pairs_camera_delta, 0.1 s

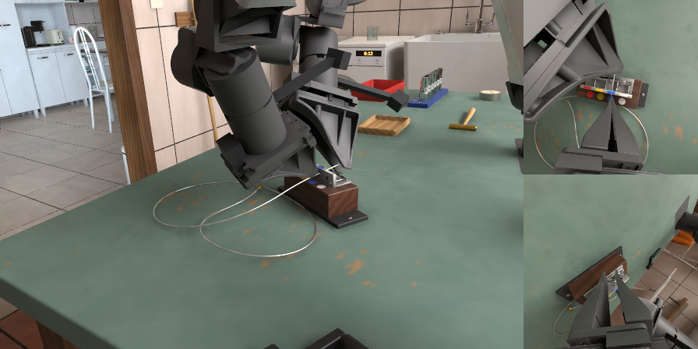R 114 -16 590, -7 94 -34, 38 -29 -88, 16. L 66 -7 558, 32 67 67, 48 50 -72, 0. Camera 259, -5 -93 -36

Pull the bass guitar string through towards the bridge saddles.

R: position x=+0 y=+1 z=+0 rotation rx=+0.0 ry=+0.3 rz=+0.1 grip=-16 | L: position x=+0 y=+0 z=+0
